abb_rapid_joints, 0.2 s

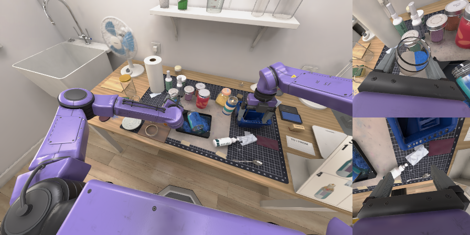R joints 128 40 46 93 86 101 9, 517 -268 161, -13 -12 -98, -5 -99 13, 94. L joints 92 35 70 114 -13 102 42, 595 130 118, 88 21 -43, -4 -86 -50, 71. Torso joints 665. Base. Head 12 53. Camera 123 15 609, 59 12 -80, 20 -98 0
T_ROB_R: MoveAbsJ [128.2,40.3,46.0,92.6,86.0,100.9,9.5], vmax, fine, tool0;
T_ROB_R: g_MoveTo 93.7;
T_ROB_L: MoveAbsJ [92.0,35.3,69.6,113.6,-13.2,102.0,42.1], vmax, fine, tool0;
T_ROB_L: g_MoveTo 70.7;
Set_torso [665.0];
Set_base [0.0,0.0,0.0];
Set_head [11.7,53.3];

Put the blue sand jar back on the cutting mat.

T_ROB_L: MoveAbsJ [88.3,39.1,73.4,111.4,-12.5,98.7,49.2], vmax, fine, tool0;
T_ROB_L: g_MoveTo 59.4;
